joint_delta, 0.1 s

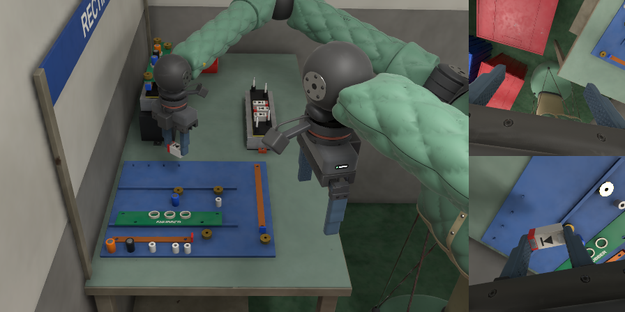R joints 112 53 -108 104 -78 86 7, 775 -299 122, 1 0 -100, -66 75 -1, 45. L joints 135 50 -104 114 -56 97 -117, 606 210 368, 0 0 -100, 0 -100 0, 110. Torso joints 506. Base. Camera 853 729 876, -17 -77 -61, -98 21 2

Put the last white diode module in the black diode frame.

R517568493556496519430490 L499500500500499500500500 B500500500
